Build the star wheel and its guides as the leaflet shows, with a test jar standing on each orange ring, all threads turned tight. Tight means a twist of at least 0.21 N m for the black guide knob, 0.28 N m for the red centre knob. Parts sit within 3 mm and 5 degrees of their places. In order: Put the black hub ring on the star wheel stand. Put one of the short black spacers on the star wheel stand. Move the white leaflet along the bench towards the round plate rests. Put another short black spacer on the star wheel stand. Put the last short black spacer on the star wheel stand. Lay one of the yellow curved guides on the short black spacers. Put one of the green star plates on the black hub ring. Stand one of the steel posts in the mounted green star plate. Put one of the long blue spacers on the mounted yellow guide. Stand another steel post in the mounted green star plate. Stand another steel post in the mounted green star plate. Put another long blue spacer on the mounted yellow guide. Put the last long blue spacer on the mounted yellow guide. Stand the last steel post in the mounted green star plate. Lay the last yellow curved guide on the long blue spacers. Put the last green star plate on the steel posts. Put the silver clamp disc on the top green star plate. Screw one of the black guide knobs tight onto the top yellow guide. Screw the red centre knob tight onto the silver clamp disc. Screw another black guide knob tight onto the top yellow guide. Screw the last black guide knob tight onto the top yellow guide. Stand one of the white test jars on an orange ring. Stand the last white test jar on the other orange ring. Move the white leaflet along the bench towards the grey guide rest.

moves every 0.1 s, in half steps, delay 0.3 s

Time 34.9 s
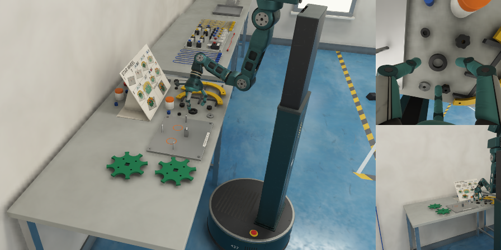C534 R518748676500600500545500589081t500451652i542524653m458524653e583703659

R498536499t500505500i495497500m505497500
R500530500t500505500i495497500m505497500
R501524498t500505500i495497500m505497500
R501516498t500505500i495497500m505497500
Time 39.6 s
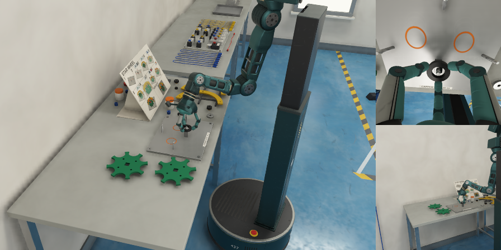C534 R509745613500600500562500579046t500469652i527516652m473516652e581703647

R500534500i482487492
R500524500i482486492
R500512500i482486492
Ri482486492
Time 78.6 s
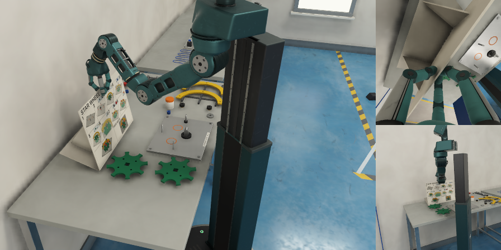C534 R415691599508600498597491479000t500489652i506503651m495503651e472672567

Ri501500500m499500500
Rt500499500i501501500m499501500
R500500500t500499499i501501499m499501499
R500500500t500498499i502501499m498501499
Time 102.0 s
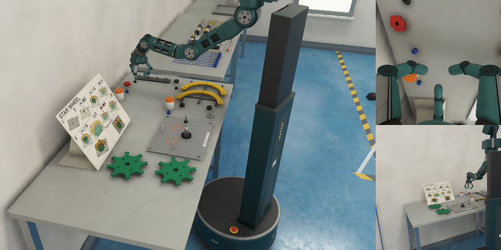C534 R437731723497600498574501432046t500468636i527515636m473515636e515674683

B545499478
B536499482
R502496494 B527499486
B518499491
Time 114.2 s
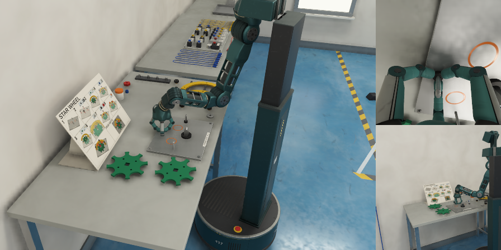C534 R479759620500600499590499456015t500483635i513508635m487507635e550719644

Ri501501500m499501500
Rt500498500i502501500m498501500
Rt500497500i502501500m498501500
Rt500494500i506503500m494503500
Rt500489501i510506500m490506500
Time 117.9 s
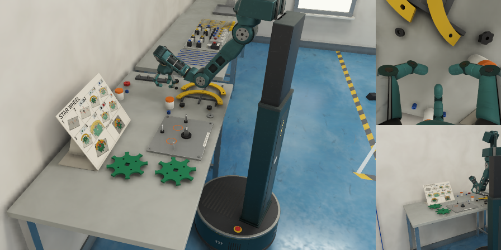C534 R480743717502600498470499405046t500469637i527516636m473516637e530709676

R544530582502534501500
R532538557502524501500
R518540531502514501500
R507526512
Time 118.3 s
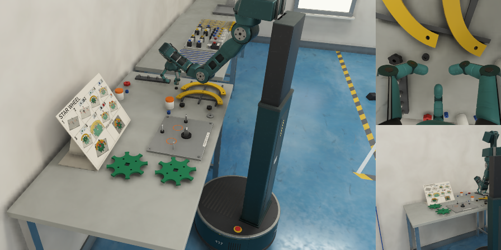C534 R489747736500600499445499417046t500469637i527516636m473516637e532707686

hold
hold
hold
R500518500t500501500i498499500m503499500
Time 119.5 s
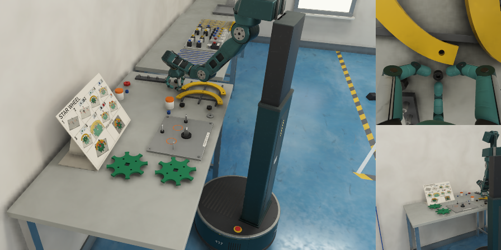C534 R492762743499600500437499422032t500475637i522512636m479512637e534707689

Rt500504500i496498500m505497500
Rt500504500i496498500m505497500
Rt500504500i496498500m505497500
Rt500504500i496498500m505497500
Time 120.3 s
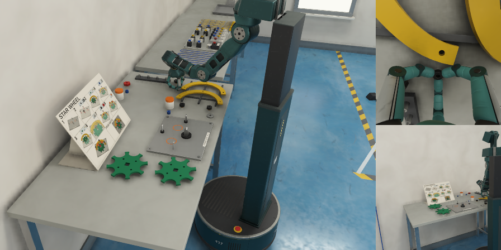C534 R492762743499600500437500422015t500482637i514508637m488507638e534707689

R496482495
R488464485500496500500
R470462463500488500500
R452470439500480500500
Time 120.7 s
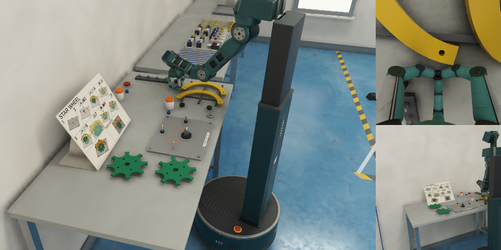C534 R492761743499600500437499422014t500483636i514508636m488507636e534707689

R440478421503474499500
R436482412500472500500
R439484408500472500500
R440482410500470500500
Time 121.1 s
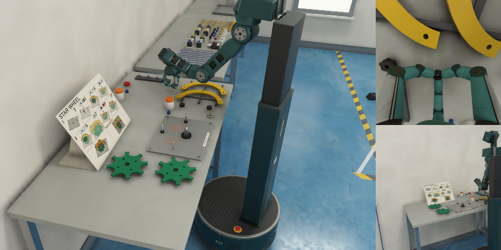C534 R485754733499600500446500416014t500483636i514508636m488507636e532707686

R444482407498468499500
R448482405498468499500
R455484402498468499500
R462488398497468501500
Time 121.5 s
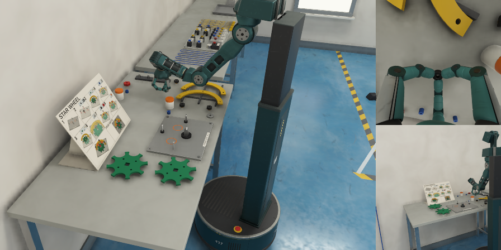C534 R472751714500600501465501406014t500483636i514508636m488507636e527707677

R473492396497466501500
R483498392498466499500
R491500391498466499500
R498500391498466499500
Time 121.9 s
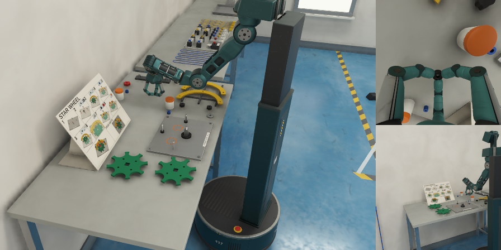C534 R463748693500600500488500401014t500483636i514508636m488507636e524706668

R503500391500466500500
R506498391500468500500
R511496390498468499500
R515492392498468499500
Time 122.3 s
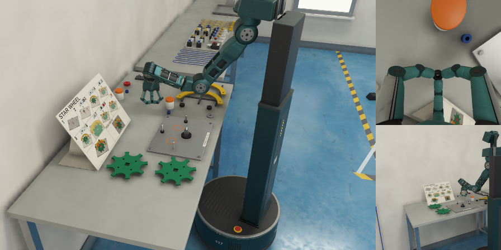C534 R461747670501600500513500401014t500483636i514508636m488507636e526708657

R519492392498466499500
R523490393497466501500
R528488396497468501500
R533486397498468499500
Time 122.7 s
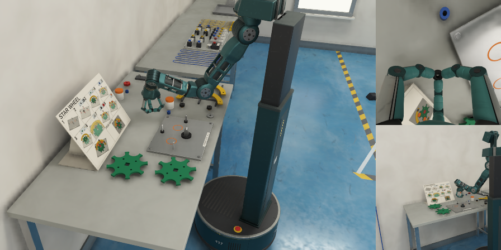C534 R464746647502600501536500407014t500483636i514508636m488507636e529710648

R537486397498466499500
R542486398498466499500
R548488402500466500500
R552486405499466502500
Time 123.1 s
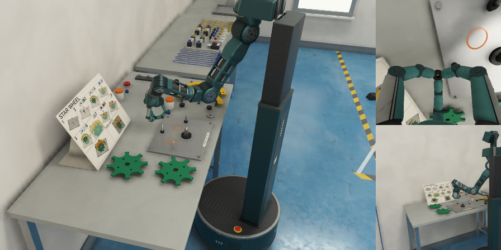C534 R470744625502600500557499418014t500483636i514508636m488507636e534710639

R557488408497466501500
R562490411497466501500
R563498417499466502500
R560506425499468502500
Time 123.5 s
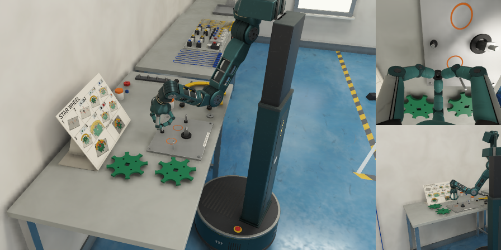C534 R480741604501600500576500435014t500483636i514508636m488507636e539711631

R543520447498478499500
R526528469498488499500
R511520488
hold
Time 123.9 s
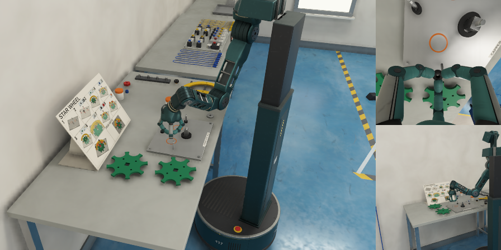C534 R493741587500600500589500455014t500483636i514508636m488507636e547712626

hold
R499500502500500500500
R500502500
R500508500
R499516502
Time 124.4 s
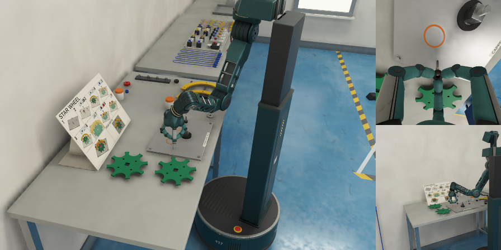C534 R495745585500600500591500457014t500483636i514508636m488507636e549713625

R499518502
R500520500
R500528500
R500536500
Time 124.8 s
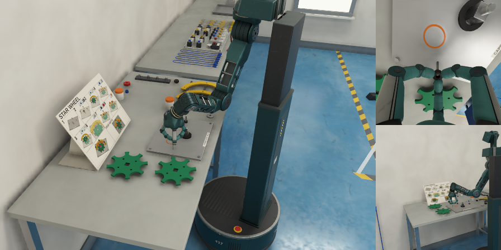C534 R495747585500600500591500458014t500483636i514508636m488507636e549713626

R500538500
R500538500
R500532500
R500522500
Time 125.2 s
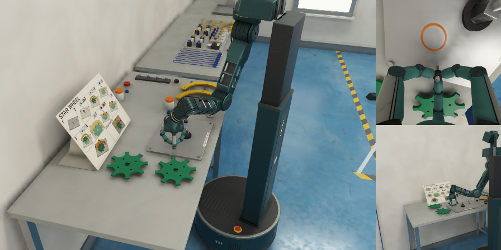C534 R495753585500600500591500458014t500483636i514508636m488507636e550714627

R500510500
hold
hold
Rt500503498i494496496m506496496
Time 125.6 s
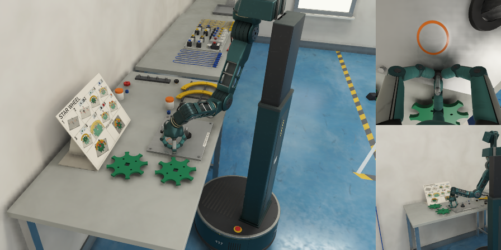C534 R495759585500600500591500458014t500483636i514508636m488507636e551714628

Rt500501500i498499499m502499499
Rt500499500i501500500m499500500
Rt500499500i501501500m499501500
Rt500498500i502501500m498501500
Rt500498500i502501500m498501500
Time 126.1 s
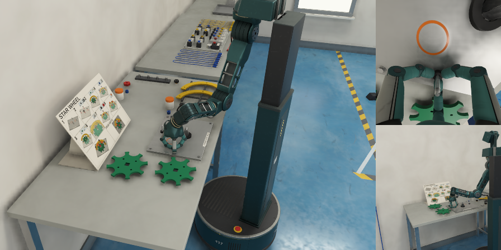C534 R495759585500600500591500458015t500482636i514508636m488507636e551715628

Rt500494500i505503500m494504500
Rt500496500m493504500
hold
hold
hold
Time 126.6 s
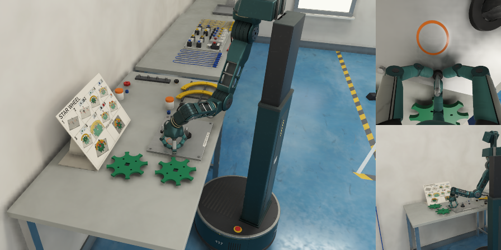C534 R495759585500600500591500458022t500478636i517510636m485509636e551715628

hold
R500496500
R500478500
R500458500
R500440500
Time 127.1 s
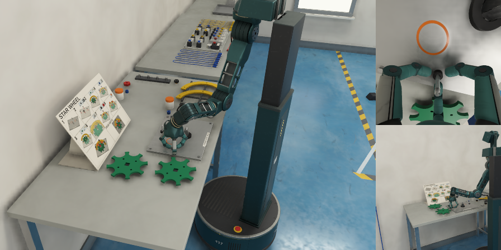C534 R495759585500600500591500458031t500476636i520512636m480512636e551715628

R500432500
R500438500
R500452500
R500474500
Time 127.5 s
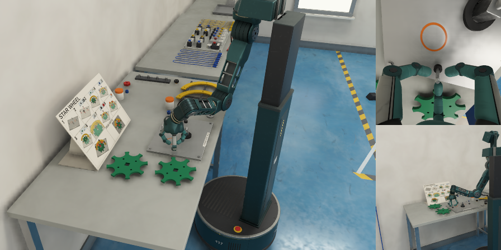C534 R495751585500600500591500458031t500476636i520512636m479512636e550714627

hold
hold
hold
Rt500498503i503501503m498501503
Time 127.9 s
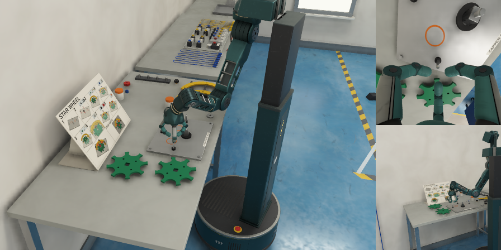C534 R495741585500600499591500458031t500476636i520512636m479512636e548712624

Rt500485511i513508511m487507511
Rt500465518i532519518m468518518
Rt500452513i545526513m455526513
Rt500460505i539523504m461523504
Rt500473498
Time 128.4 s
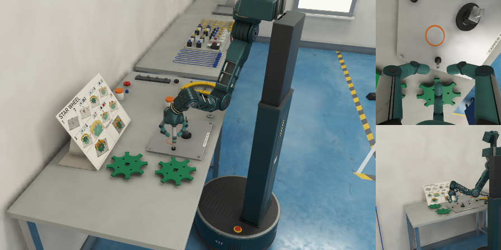C534 R495741585500600500591500458048t500467644i528516644m472516644e548712624

Rt500488498
hold
Ri501501500
hold
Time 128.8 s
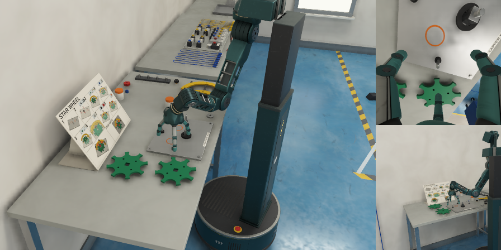C534 R495741585500600500591500458147t500418653i571541653m429541653e548712624

R494498513500502500500t500510500i494497500m505497500
R483496537500508500500t500513500i489494500m510494500
R472496563500514500500i490494500m510494500
R465494585498518499500t500507500i490494500m509495500
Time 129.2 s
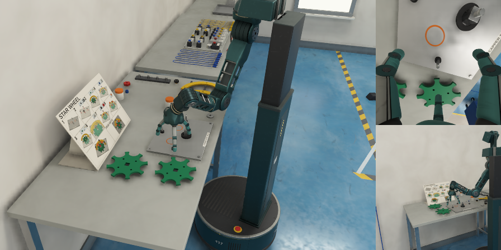C534 R495741585500600500591500458148t500416653i573542652m428542653e548712624

R462494597498522499500t500505500i490494500m509495500
R462496604500522500500t500504500i490494500m510494500
R465496606500522500500t500505500i490494500m509495500
R469496607500522500500t500507500i490494500m510495500
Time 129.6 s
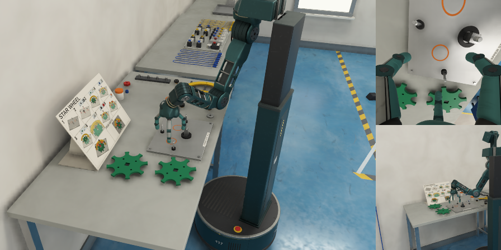C534 R489740599500600499585499448122t500430653i559534653m440535653e546713630

R475494609500524500500t500508500i490494500m510494500
R482496610503524499500t500508500i491495500m510494500
R486498611503522499500t500508500i496498500m504498500
R492498610502522501500t500509500i497498500m504498500
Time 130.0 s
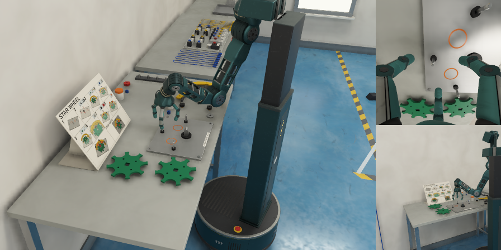C534 R482739621500600498576498435098t500438653i547527653m452528653e544715639

R498496611500524500500t500509500i498499500m503498500
R505496612502524501500t500500499m502499500
R510494610502524501500t500503499i493496499m508496499
R519492609502524501500i499500500m501500500
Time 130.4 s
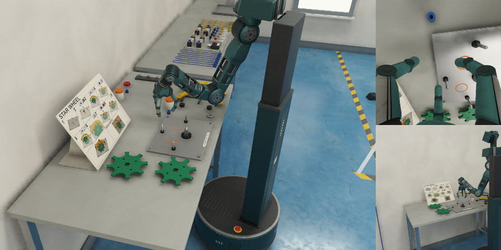C534 R479739645500600498564498423081t500448653i541524653m459524653e543717648

R527492607502524501500i497498499m503498499
R535496605502524501500t500503500i503501500m497502500
R542498603503526502500m498501500
R550500598503526502500
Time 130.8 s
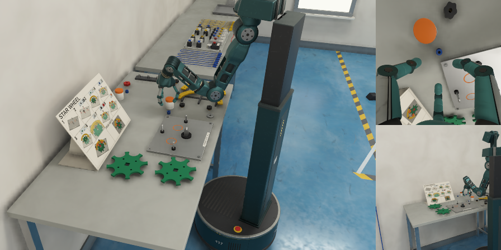C534 R482737668499600498549499413072t500452652i537521652m463521652e544718656

R558500594502526501500
R565502589503526499500
R572502587503526499500
R574504583501524498500
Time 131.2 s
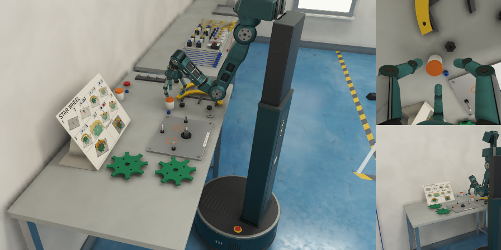C534 R491737689497600499532500405074t500454652i539522652m461522652e549719663

R578506578501524498500
R581508576502524497500
R582512572501522496500
R579518565499522497500
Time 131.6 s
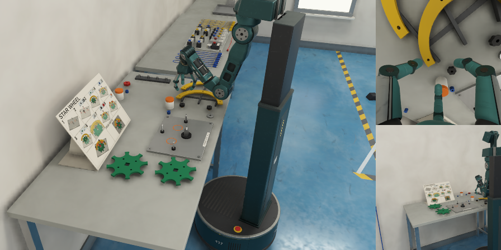C534 R506737708497600500514500401074t500454652i539523652m461522652e556721667

R565526551499518497500
R541534532501510498500
R521530516501504498500
R507516504
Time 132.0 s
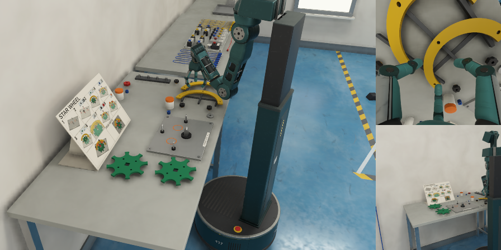C534 R523741722499600499498499400074t500454652i539523652m461522652e562722669

hold
hold
hold
R500518500
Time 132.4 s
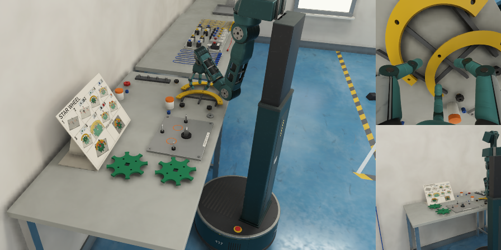C534 R528745725500600499495499400074t500454652i539523652m461522652e566723668

R498536499
R498540499
R498534499
R500530500
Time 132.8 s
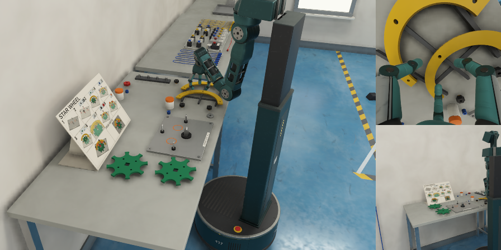C534 R527748725500600499495499400074t500454652i539523652m461522652e566723667

R500526500
R501516498
hold
R500500500
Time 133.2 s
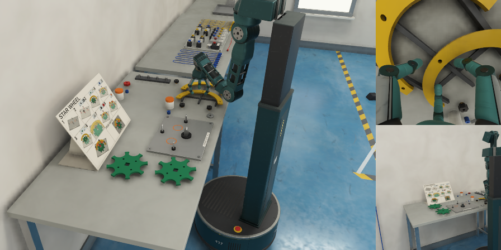C534 R527755725500600499495499400074t500454652i539523652m461522652e569723665

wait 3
Rt500520501
Rt500511505
Rt500512504
Rt500515501
